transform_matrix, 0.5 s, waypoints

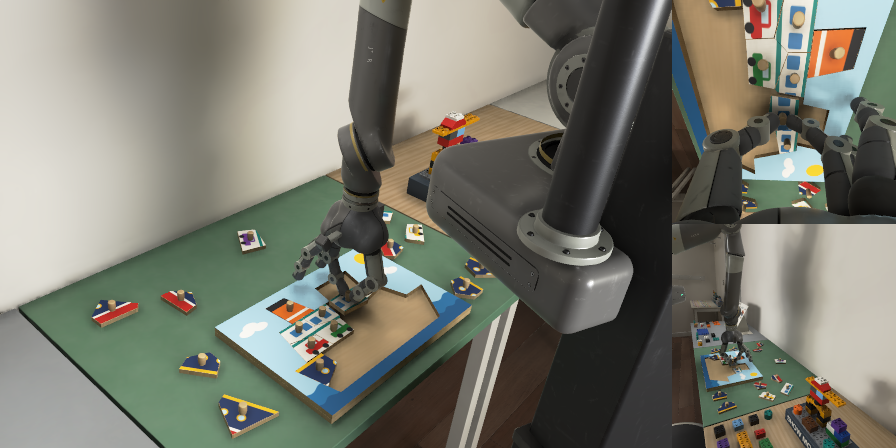R 388 113 60, 0 0 -100, 93 37 0, 7, tips 0 -18 175, 30 95 176, 0 12 177, -30 94 176. Base. Camera -436 630 782, 74 -43 -52, -45 -89 9
matrix: -0.367 0.930 0.001 0.388 0.930 0.367 0.003 0.113 0.002 0.002 -1.000 0.060; gripper: 0.007; thumb: 0.000 -0.018 0.175; index: 0.030 0.095 0.176; middle: 0.000 0.012 0.177; ring: -0.030 0.094 0.176
base: 0.000 0.000 0.000

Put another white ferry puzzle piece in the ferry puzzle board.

matrix: -0.354 0.935 0.001 0.391 0.935 0.354 0.003 0.112 0.002 0.002 -1.000 0.054; gripper: 0.000; thumb: 0.000 -0.011 0.172; middle: 0.000 -0.001 0.172
